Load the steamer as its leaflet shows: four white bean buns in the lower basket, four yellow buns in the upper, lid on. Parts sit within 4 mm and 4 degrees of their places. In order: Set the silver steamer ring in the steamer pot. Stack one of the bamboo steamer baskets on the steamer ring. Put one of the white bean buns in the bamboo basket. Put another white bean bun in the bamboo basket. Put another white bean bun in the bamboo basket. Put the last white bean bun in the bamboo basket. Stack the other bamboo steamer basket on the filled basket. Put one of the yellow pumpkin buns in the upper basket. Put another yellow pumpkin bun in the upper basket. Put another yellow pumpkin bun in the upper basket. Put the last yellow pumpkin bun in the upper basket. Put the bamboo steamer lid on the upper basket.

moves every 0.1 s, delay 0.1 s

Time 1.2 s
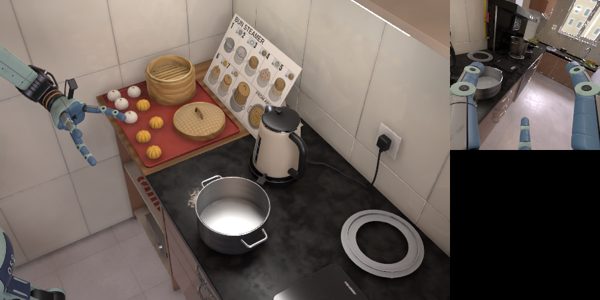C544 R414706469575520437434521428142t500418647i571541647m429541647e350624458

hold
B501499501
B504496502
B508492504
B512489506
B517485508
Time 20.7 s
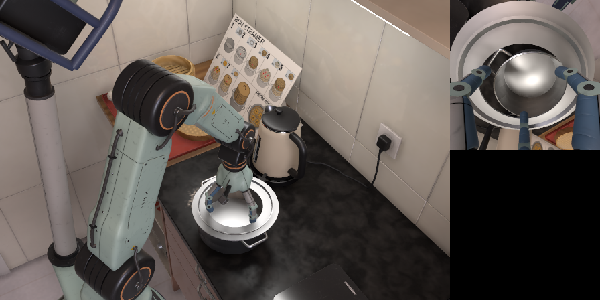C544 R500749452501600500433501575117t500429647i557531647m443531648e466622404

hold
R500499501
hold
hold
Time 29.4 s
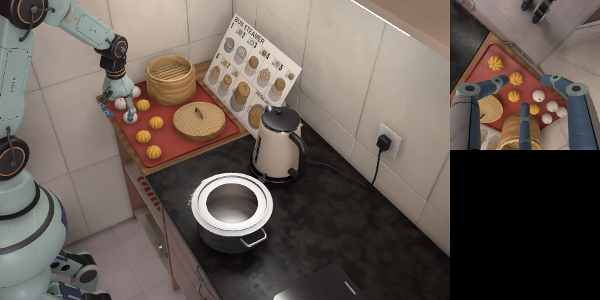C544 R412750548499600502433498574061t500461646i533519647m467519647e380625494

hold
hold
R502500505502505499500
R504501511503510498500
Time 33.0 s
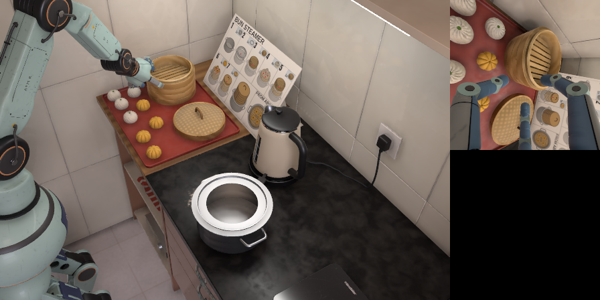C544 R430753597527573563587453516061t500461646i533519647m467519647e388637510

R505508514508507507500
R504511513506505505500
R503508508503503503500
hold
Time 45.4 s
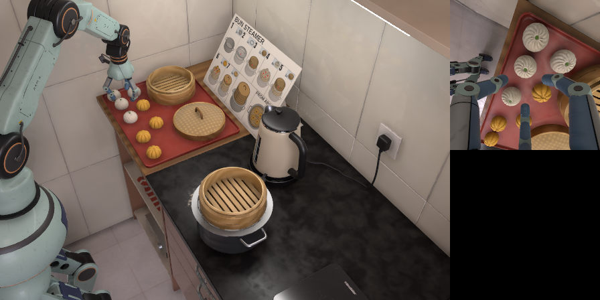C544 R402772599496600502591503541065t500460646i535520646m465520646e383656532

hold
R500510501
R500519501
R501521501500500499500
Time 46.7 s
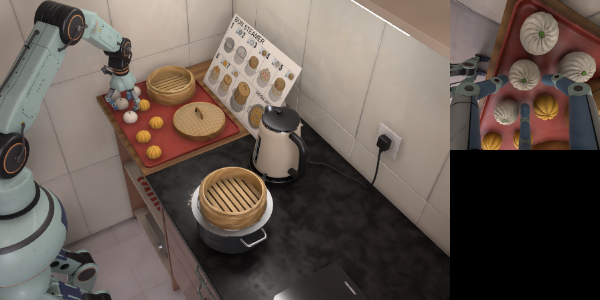C544 R402784600497600503591502541063t500461646i535520646m466520646e385663536

Rt500511500i490494500m510494500
Rt500501499i498498499m501499499
Rt500503498i494495497m503498498
Rt500506497i490491495m505497497
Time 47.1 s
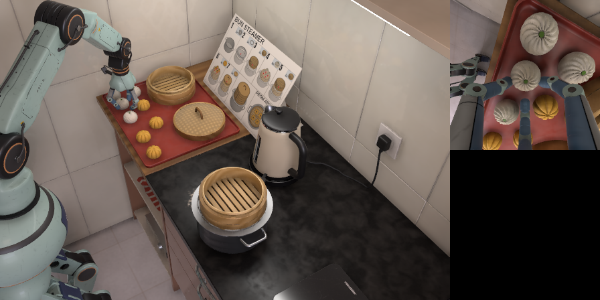C544 R402784600497600503591502541046t500469647i528518648m476514646e385663536

Rt500508497m507496497
Rt500510498i491491497m506496498
hold
hold
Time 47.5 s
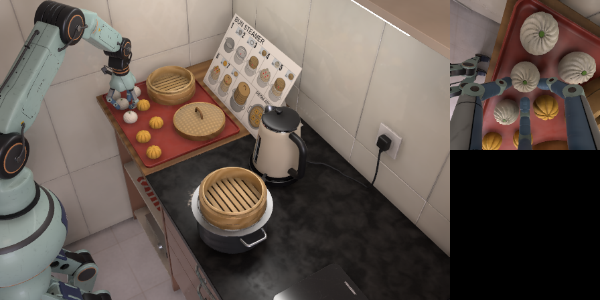C544 R402784600497600503591502541039t500469646i525517646m482511643e385663536

Ri493490497
hold
R500497500
R501485498501499500500t500508497i495489497
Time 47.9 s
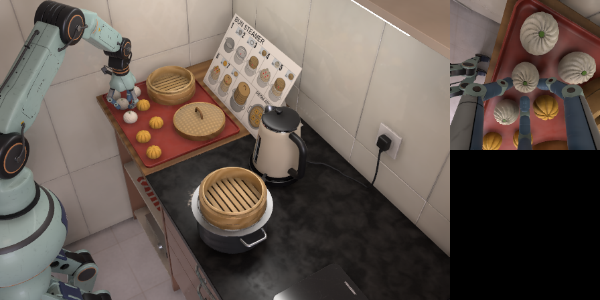C544 R402784600497600503591502541036t500470646i524517646m483509643e385663536

R503471495502498501500
R510464486
R517465477500498501500
R523472468499497501500
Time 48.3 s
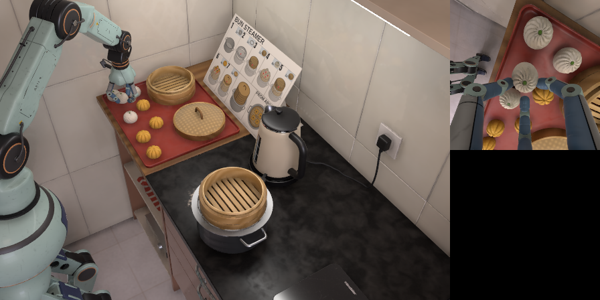C544 R404773597496600505590501543035t500471646i525515646m483509643e385655530

R527480462498497501500
R529485459498497500500
R530488457498497500500
R530490458498497500500
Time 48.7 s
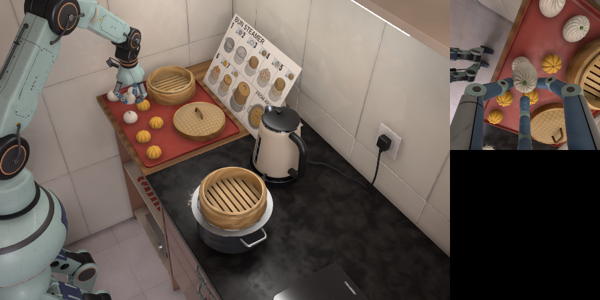C544 R415763581495600503588503547035t500471646i525515646m483509643e389644519

R531490457499497500500
R531490458499497500500
R531490458499496500500
R531490457499496500500
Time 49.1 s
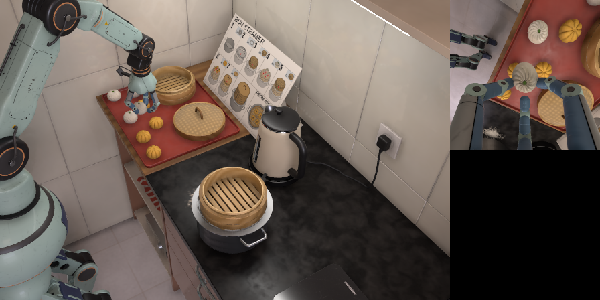C544 R428759562495600502586503551035t500471646i525514646m483509643e393638508

R530491457499497500500
R530491458500497500500
R530490458500496500500
R530490458499496500500
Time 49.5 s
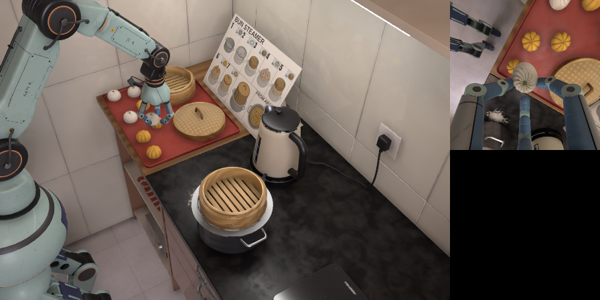C544 R442755543495600502583503556035t500471646i525514646m483509643e396634497

R530490458499496500500
R531490458499496499500
R530490458499497499500
R530490458499497500500
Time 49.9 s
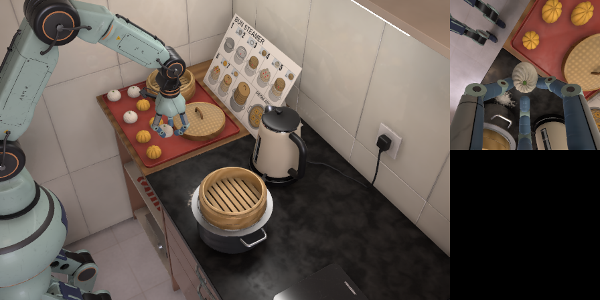C544 R455750524495600502579503561035t500471646i525514646m483509643e399632489

R531490457499496500500
R531491458500496500500
R531490458500497500500
R530490458499497500500
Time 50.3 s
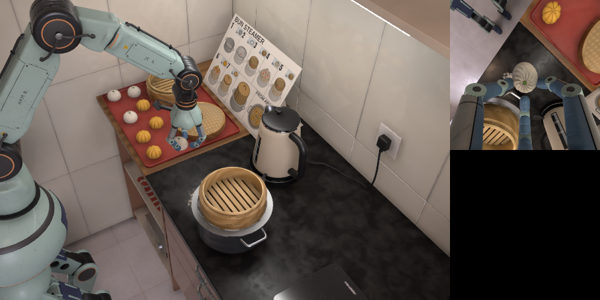C544 R468746505495600501576503565035t500471646i525514646m483509643e404633481

R530490457499496500500
R530491457500497500500
R530491458500497499500
R529492459
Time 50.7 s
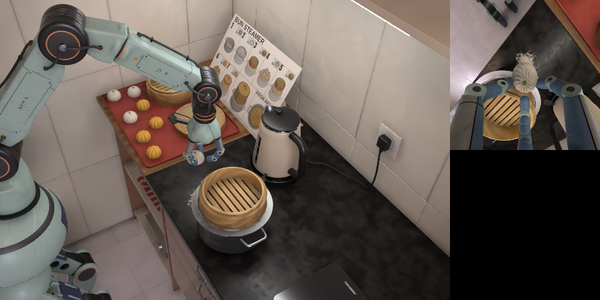C544 R481741486494600501573503569035t500471646i525514646m483509643e410636474

R528493461500498498500
R524499467500498499500
R518505475500498500500
R510505486
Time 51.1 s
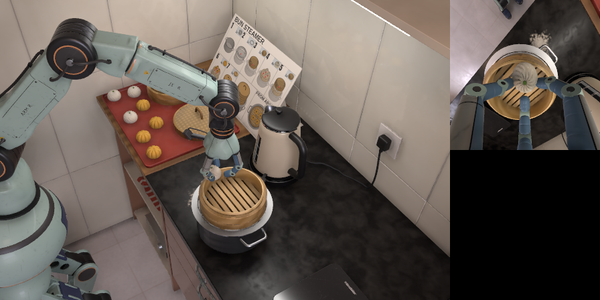C544 R493739469495600502570502571035t500471646i525514646m483509643e416640467

hold
R500499500
hold
hold
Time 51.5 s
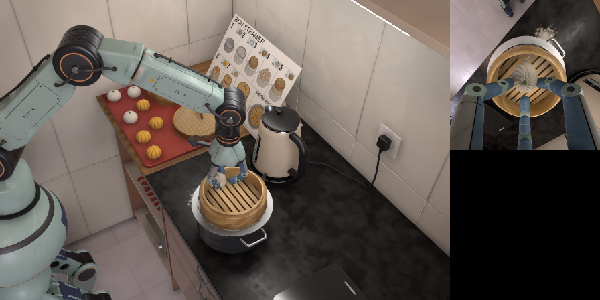C544 R495740465495600502569502572035t500471646i525514646m483509643e418642466

hold
R501511502
R502523503499500499500
R502527503
R501524501500501500500
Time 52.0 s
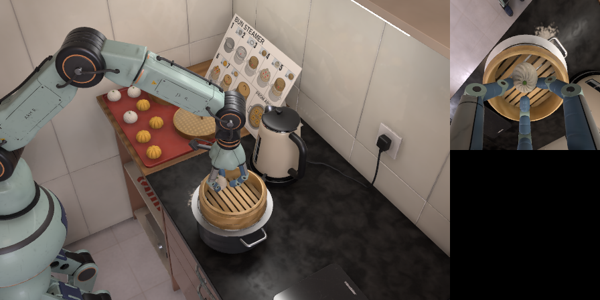C544 R496745466496600501569502572035t500471646i525514646m483509643e420644466

R500520500
R500514500
R500508500
hold
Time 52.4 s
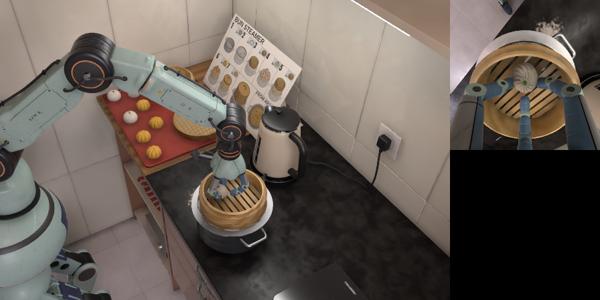C544 R496754466496600501570502571035t500471646i525514646m483509643e423648467

hold
hold
Rt500494500i503502499
Rt500495500i502501499
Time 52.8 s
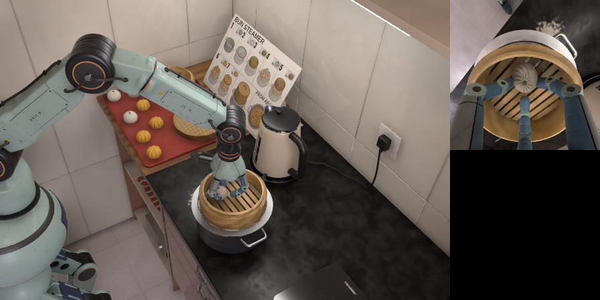C544 R496755466496600501570502571035t500471646i525514646m483509643e423648467

Rt500495500i502501499
Rt500496500i504502500
Rt500498500i505503501
Rt500501500i505503501
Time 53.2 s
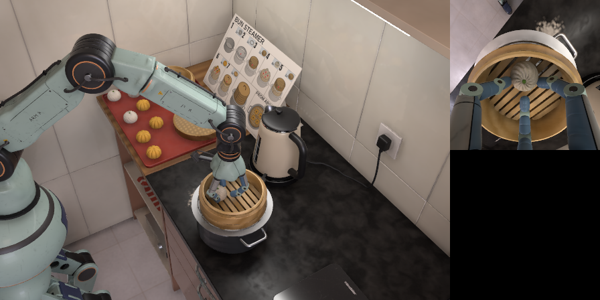C544 R496755466496600501570502571041t500465646i527516645m483509643e423648467

Rt500500501
hold
Rt500499500
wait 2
R499485502500500498500
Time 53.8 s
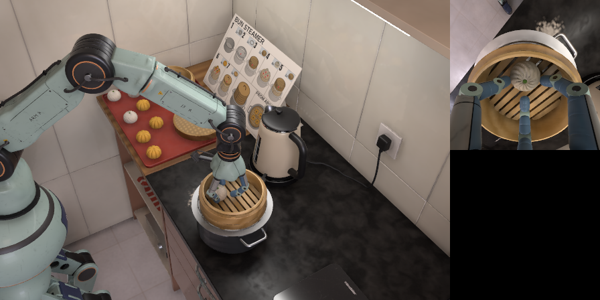C544 R496755466496600501570502571045t500464646i532518646m483509643e423648467

R496470504500501497500
R488466513501502497500
R482470524503502498500t500499501
R475481534504502500500
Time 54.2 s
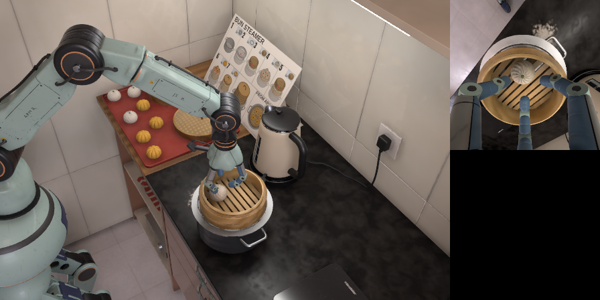C544 R494745469500600502571499570045t500464646i532518646m483509643e417641468

R470493539504503501500t500499501i500500501
R469502541504504501500t500499500
R469506541505504501500
R468508541505504501500
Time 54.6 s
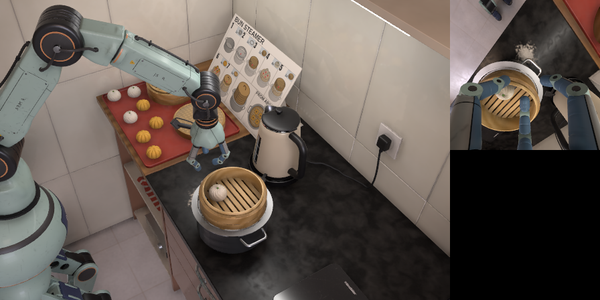C544 R482740486500600507574495567046t500463647i532519647m483509643e407633473

R469508540504505500500
R468508541504505499500
R468508542504505498500
R469508541503505498500
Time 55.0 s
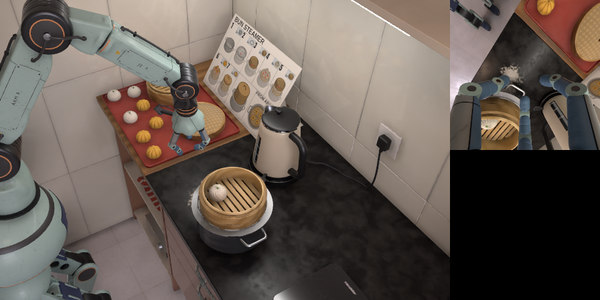C544 R468744504502599513579491561047t500462647i532518647m483509643e399629478

R468508541504505498500
R469508541504504497500
R469508540504504496500
R468508542505504496500
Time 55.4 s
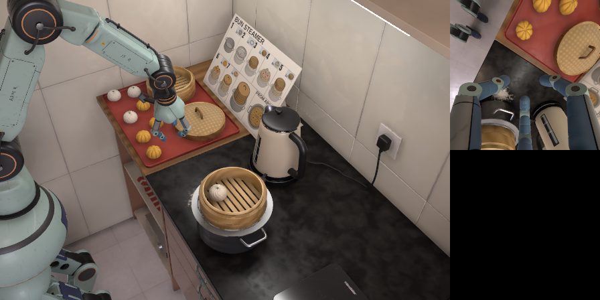C544 R455747523507598517583485554047t500462647i532518647m483509643e393627483

R467508542506503496500
R468508540507503496500
R468508541508504496500
R469508540508504497500
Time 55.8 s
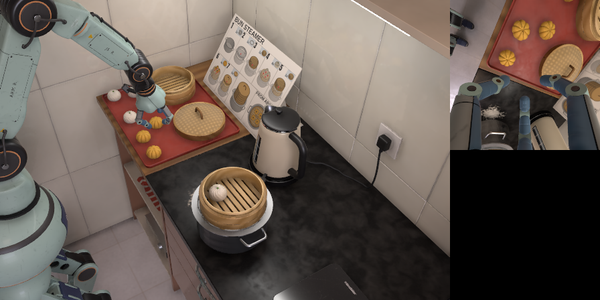C544 R441751541515596524584475548047t500462647i532518647m483509643e387626488

R468508541509503498500
R468508542510503499500
R469508541510504500500
R469508541511504500500
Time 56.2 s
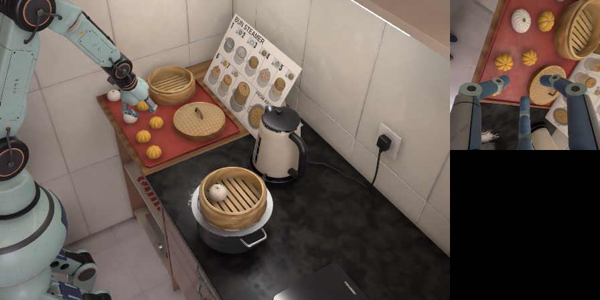C544 R427754560520591535586466539047t500462647i532518647m483509643e384627495

R467508543511504500500
R466507543511503501500
R466506544512502502500
R467507544512502502500
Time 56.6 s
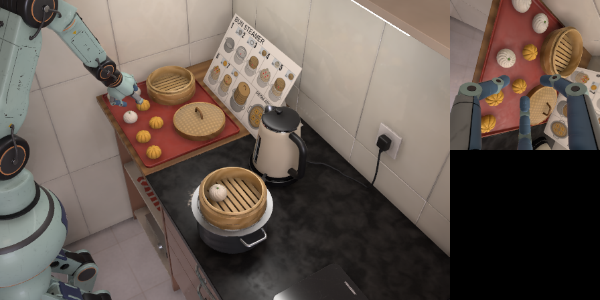C544 R414758577523585547588461528047t500462647i532518647m483509643e382631505

R468508543512502502500
R468509541512500503500
R469509541512499503500
R470511540511498503500
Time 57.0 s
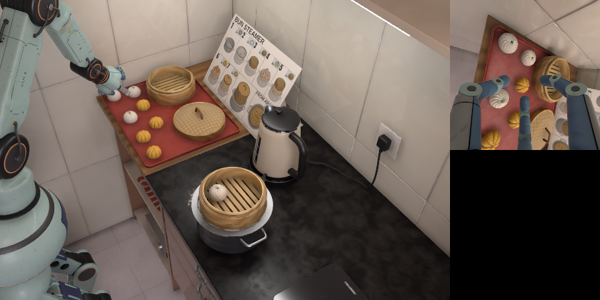C544 R400761596521576561590460519047t500462647i532518647m483509643e378637516

R474512538510498503500
R479515532508498503500
R486516523506498503500
R493511512
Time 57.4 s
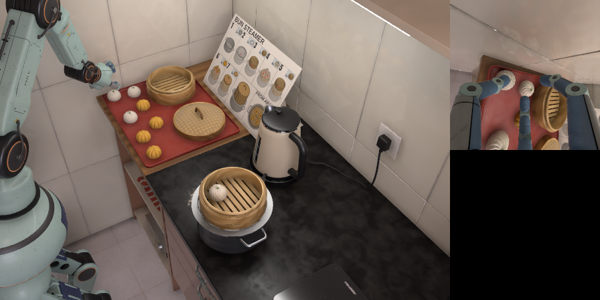C544 R388766613517568571591462515047t500462647i532518647m483509643e375646527

R499504504502499500500
hold
hold
hold
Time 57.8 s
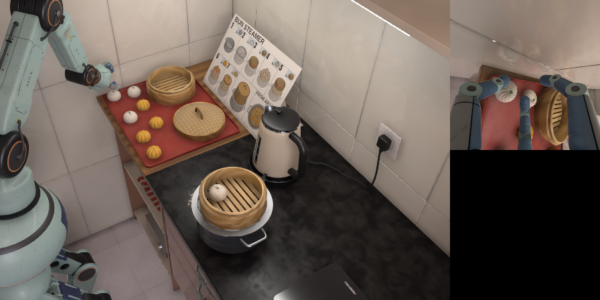C544 R386769616515565574591462515047t500462647i532518647m483509643e375650530

hold
hold
R502509500t500498500i502501500m483510504
R504518501500501500500
R504521503t500499500
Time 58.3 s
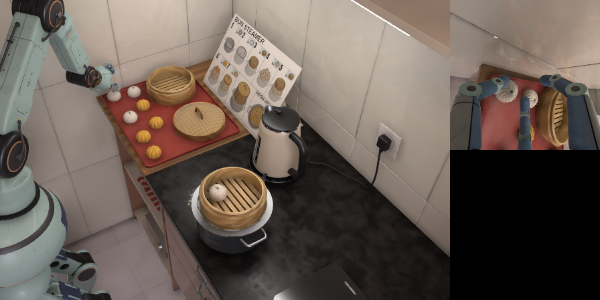C544 R387772616515566574591462515053t500462647i533519647m477513645e375651531

R503520503
R501517503
R500513502m499501500
R500507501
